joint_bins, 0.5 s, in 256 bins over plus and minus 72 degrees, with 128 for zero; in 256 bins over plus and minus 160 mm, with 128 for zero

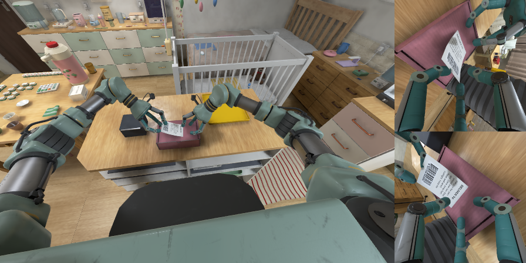R joints 61 31 -67 88 -109 77 -68, 526 -29 98, -3 64 -76, 3 -76 -64, 50, tips 0 -30 146, 29 21 148, -27 18 147. L joints 67 30 -67 68 -101 107 -95, 521 101 135, -34 -63 -70, 6 -75 65, 36, tips 0 25 146, 25 -14 145, -22 -12 146. Torso joints 417. Base. Camera 101 -11 623, 59 -9 -80, -14 -99 0

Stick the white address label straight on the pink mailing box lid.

129 121 126 126 125 126 133 81 128 128 128 125 122 126 129 126 128 134 145 128 137 131 140 121 130 128 141 128 142 121 128 117 122 128 128 128 128 128
